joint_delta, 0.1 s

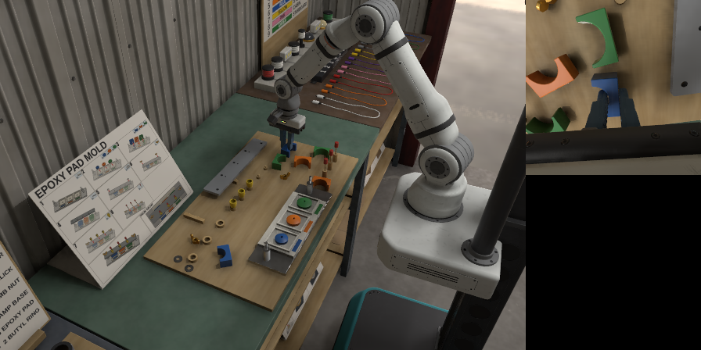R joints 15 35 108 0 38 -98, 557 -131 47, -1 1 -100, 99 -13 -1, 14. Torso joints 512. Base. Camera 96 1122 986, 31 -71 -63, -92 -40 0

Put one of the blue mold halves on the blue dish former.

R481464514500522520495 B500500500
